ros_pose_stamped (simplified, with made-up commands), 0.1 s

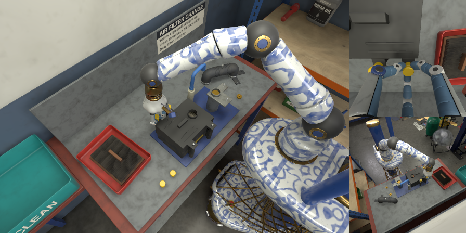R 538 277 967, 1 0 -100, 50 87 0, 12, tips 0 -14 145, 14 7 145, -12 6 145. Base. Camera 161 576 1725, 36 -39 -85, -73 -69 1
pose: {position: {x: 0.5377, y: 0.2774, z: 0.9666}, orientation: {x: 0.258, y: 0.966, z: 0.000, w: 0.004}}
gripper: {position: 0.0122}
thumb: {thumb_x: 0.0000, thumb_y: -0.0136, thumb_z: 0.1449}
index: {index_x: 0.0135, index_y: 0.0073, index_z: 0.1450}
middle: {middle_x: -0.0120, middle_y: 0.0060, middle_z: 0.1450}
base: {forward: 0.0000, left: 0.0000, turn_left: 0.000}

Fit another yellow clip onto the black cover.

pose: {position: {x: 0.5379, y: 0.2775, z: 0.9700}, orientation: {x: 0.258, y: 0.966, z: 0.000, w: 0.004}}
gripper: {position: 0.0173}
thumb: {thumb_x: 0.0000, thumb_y: 0.0061, thumb_z: 0.1334}
index: {index_x: -0.0114, index_y: -0.0068, index_z: 0.1269}
middle: {middle_x: 0.0131, middle_y: -0.0078, middle_z: 0.1264}
base: {forward: 0.0000, left: 0.0002, turn_left: 0.000}
